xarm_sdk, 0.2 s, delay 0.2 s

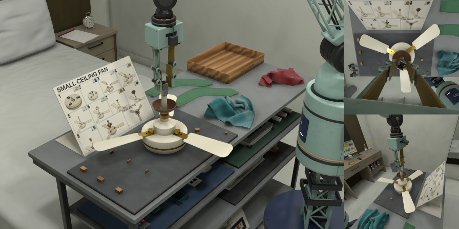R 734 157 1097, 0 0 -100, -71 -70 0, 44. Base. Camera 627 1719 1885, 4 -86 -51, -100 -5 0
arm.set_servo_cartesian([734.2, 157.3, 1096.5, -179.9, -0.1, -45.3])
arm.set_gripper_position(213)
base.move(0.0, 0.0, 0.0)

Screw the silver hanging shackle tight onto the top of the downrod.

arm.set_servo_cartesian([734.4, 157.2, 1096.5, -179.8, -0.1, -8.5])
base.move(0.0, 0.1, 0.0)
